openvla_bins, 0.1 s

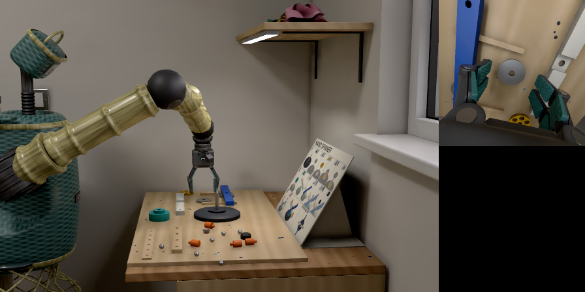R -60 160 2124, 1 99 14, -100 2 -7, 78. Camera 519, -1 -99 -14

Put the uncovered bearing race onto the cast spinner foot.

128 134 128 128 128 128 179
